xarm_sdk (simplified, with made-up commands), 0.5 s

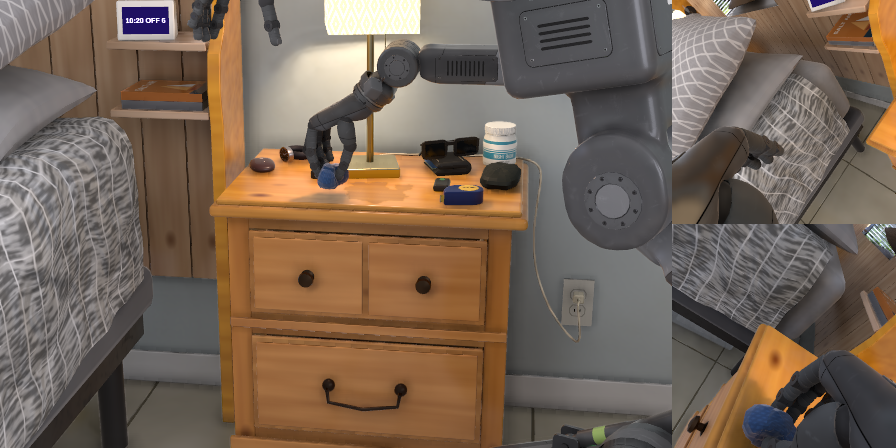R 602 -289 48, 8 3 -100, 95 29 9, 18, tips 15 26 125, 22 59 126, 4 58 126, -13 53 122, -27 54 109. L 599 -58 308, 0 0 -100, -100 0 0, 96, tips 15 12 123, 21 -106 124, 4 -106 125, -13 -107 122, -28 -104 102. Camera -396 1256 549, 51 -80 -31, -85 -53 0
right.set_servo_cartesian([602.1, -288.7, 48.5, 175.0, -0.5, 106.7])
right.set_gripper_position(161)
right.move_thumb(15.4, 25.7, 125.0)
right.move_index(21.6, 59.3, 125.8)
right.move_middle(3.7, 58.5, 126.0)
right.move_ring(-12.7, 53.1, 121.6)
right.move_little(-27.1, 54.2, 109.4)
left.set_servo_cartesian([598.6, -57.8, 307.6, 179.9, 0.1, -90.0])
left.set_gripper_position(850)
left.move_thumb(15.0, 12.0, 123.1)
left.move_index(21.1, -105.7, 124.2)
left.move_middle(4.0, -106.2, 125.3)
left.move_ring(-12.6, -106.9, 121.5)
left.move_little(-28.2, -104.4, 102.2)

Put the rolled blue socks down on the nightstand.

right.set_servo_cartesian([622.7, -284.2, 49.1, 178.2, -0.2, 86.1])
right.set_gripper_position(28)
right.move_thumb(15.1, 31.0, 124.5)
right.move_index(21.3, 57.5, 125.4)
right.move_middle(3.8, 56.7, 125.4)
right.move_ring(-12.9, 52.5, 121.8)
right.move_little(-27.0, 54.2, 109.4)
left.set_servo_cartesian([598.9, -57.1, 307.3, 180.0, 0.1, -90.0])
